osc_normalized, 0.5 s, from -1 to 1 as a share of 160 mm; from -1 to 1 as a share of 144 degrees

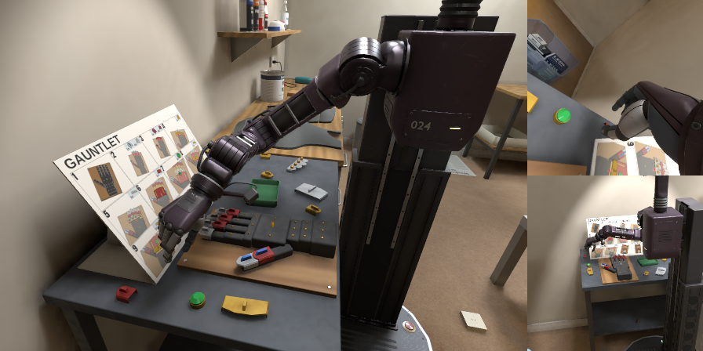R 399 -452 106, 15 -27 -95, 95 -23 22, 18, tips 12 18 105, 12 61 105, 5 36 62, -8 34 54, -18 32 49. Base. Camera 743 -207 478, -86 -21 -47, -25 97 2

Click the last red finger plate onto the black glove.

[0.295, -0.436, 0.010, 0.013, -0.045, -0.227, 0.55, 0.000, 0.000, 0.000, 0.000, 0.000, 0.000, 0.000, 0.000, 0.000, 0.000, 0.000, 0.000, -0.003, 0.000, 0.008, 0.000, 0.000, 0.000]
